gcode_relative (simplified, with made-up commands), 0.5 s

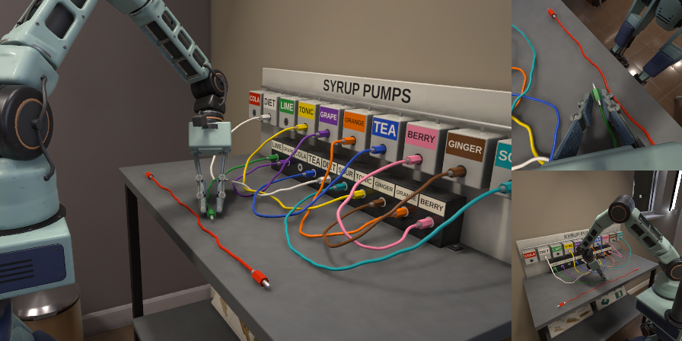R 408 121 888, -18 -46 -87, -92 39 -1, 21. Base. Camera 49 -727 1221, 47 84 -27, 88 -48 2

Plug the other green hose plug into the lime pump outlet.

G91 G1 X0.0 Y-0.7 Z-1.0 A0.0 B0.0 C0.0 S0.0
